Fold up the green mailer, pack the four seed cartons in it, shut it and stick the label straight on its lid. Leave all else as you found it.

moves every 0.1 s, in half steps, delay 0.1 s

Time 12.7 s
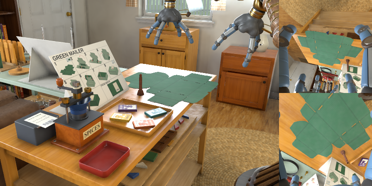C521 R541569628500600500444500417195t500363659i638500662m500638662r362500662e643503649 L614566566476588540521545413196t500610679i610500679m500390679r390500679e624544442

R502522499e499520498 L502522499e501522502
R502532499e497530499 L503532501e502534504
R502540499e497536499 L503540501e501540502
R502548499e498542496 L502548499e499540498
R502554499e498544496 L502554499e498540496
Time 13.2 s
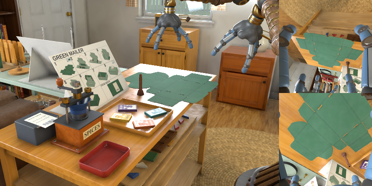C521 R541579628500600500444500417195t500364659i638500662m500638662r362500662e643511649 L613576566476588540521545413196t500610679i610500679m500390679r390500679e624552441

R502548499e499542498 L504548498e500542500
R504540500e499542498 L504542498e501544502
R504538500e499540498 L502542499e502544504
R503542501e497540499 L503544501e502542504
R502544499e497540499 L503544501e501542502
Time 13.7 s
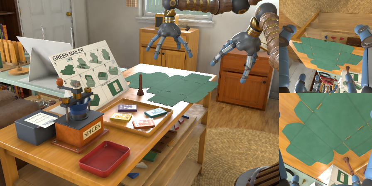C521 R541591628500600500444500417195t500364659i638500662m500638662r362500662e643523649 L614588566476588540521545413196t500610679i610500679m500390679r390500679e624563441

R502542499e497538499 L502540499e501542502
R502540499e497538499 L502542499e501542502
R502538499e497538499 L502540499e502542504
R502540499e497540499 L502542499e501542502
R502542499e497540499 L502542499e501542502
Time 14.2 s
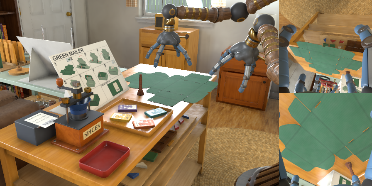C521 R541602628500600500444500417195t500364659i638500662m500638662r362500662e643534649 L613599566476588540521545413196t500610679i610500679m500390679r390500679e624574441

R503542501e497540499 L502542499e501542502
R503540501e497540499 L503540501e502542504
R502540499e497538499 L503540501e502542504
R502540499e497538499 L504542498e501542502
R502540499e498540501 L502542499e501542502
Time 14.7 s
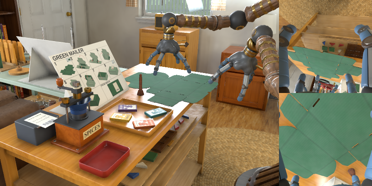C521 R541613628500600500444500417195t500364659i638500662m500638662r362500662e643545649 L614610566476588540521545413196t500610679i610500679m500390679r390500679e624585441

R502540499e497540499 L502542499e501542502
R502538499e498538501 L502538499e503544505
R503530501e497536504 L502530499e504546509
R503518501e498524501 L503518501e503532507
L503508501e503512505
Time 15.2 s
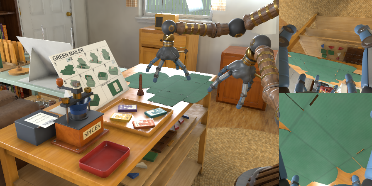C521 R541622628500600500444500417195t500364659i638500662m500638662r362500662e643555649 L614619566476588540521545413196t500610679i610500679m500390679r390500679e624596442

hold
hold
hold
R502522499
R502540499
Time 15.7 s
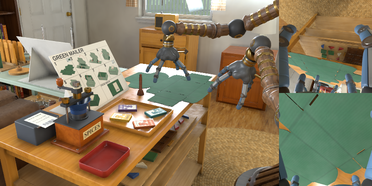C521 R541623628500600500444500417195t500363659i638500662m500638662r362500662e643555649 L614619566476588540521545413196t500610679i610500679m500390679r390500679e624596442

R502546499
R502542499
R502530499
R502518499
R502514499
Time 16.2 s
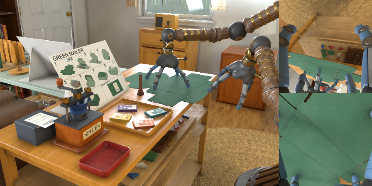C521 R541632628501600500444500417195t500363659i638500662m500638662r362500662e644558646 L614619566476588540521545413196t500610679i610500679m500390679r390500679e624596442

R502514499
hold
hold
R524510489502498499500 L500504500e491498500
R544510477502494499500 Le482496500
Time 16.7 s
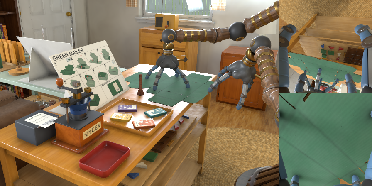C521 R542633627500600500445500417195t500363659i638500662m500638662r362500661e645560646 L614619566476588540521545413196t500610679i610500679m500390679r390500679e624596442

R554510470500492500500 L502504499
R556510469502492499500e538526511
R556510469502492499500e536524510
R553510471502492499500i501499499e535524508
R536510478502494499500
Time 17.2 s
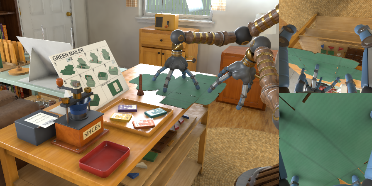C521 R556633620500600499450499413195t500363659i638500662m500638662r361500661e655567650 L614619566476588540521545413196t500610679i610500679m500390679r390500679e622595441

R519506489
R509490496i502499499m501501500
R503472501r501500501
R477466513501498502500
R453474527i500501500m500499500
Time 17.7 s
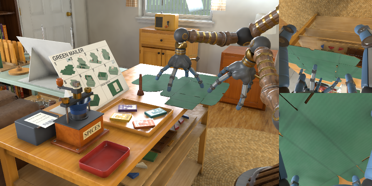C521 R556628619500600500452500413195t500363659i639499661m500639661r362500662e655566651 L614619566476588540521545413196t500610679i610500679m500390679r390500679e622595441

R434486538502500504500i499501501
R423496543
R419498545504500505500
R419496545e440448475
R422498546503502505500e438446472
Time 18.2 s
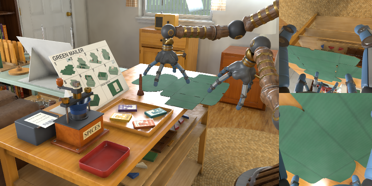C521 R535627631498600501452500412195t500363659i639500662m500637662r362500662e639553646 L614619566476588540521545413196t500610679i610500679m500390679r390500679e622595441

R427498543503502505500e440448466
R455498526
R485498510
hold
R504502500502500504500
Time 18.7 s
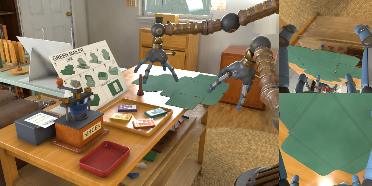C521 R525626637497600502451500413195t500363659i638500662m500637662r362500662e631546642 L614619566476588540521545413196t500610679i610500679m500390679r390500679e622595441

hold
hold
hold
hold
L503500501
L504500503
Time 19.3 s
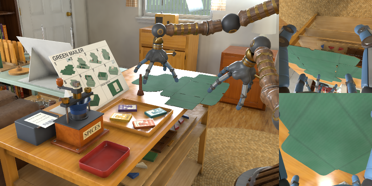C521 R525626637495600503451500413195t500363659i638500662m500637662r362500662e632547642 L614619566476588540521545413196t500610679i610500679m500390679r390500679e622595441

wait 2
L502502499
hold
Lt500493503i496500502m500504502r504500502
Lt500459512i478498508m500522508r522499508
Lt500420509i451497512m499549512r549498512
Lt500393491i436495509m499564509r564497509
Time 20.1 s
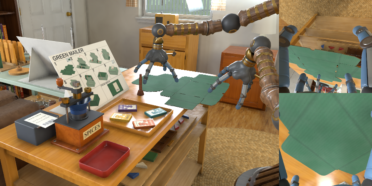C521 R525626637496600503451500413195t500363659i638500662m500637662r362500662e632547642 L614619566476588540521545413167t500587687i599499683m500401683r401500683e622595442

Lt500400469i442496503m499554504r554497504
Lt500437470i467498500m500535500r535498500
Lt500473482m500515499r515499499
Lt500495496i495500499m500507499r507500499
Lt500507506i492502491m500511490r511501490
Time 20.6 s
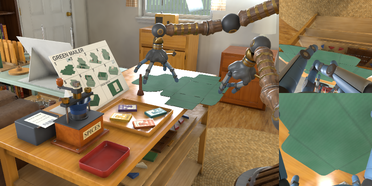C521 R525626637496600503451500413195t500363659i638500662m500637662r362500662e632547642 L614619566476588540521545413000t500473661i538495690m499463690r463496690e622595442

Lt500514511i491504471m501513470r513503470
Lt500518513i499505450m501505450r504503450
Lt500516511i506503456m501495451r491502452
Lt500520512m501500465r487501474
Lt500509504i507500489m500497486r492501493
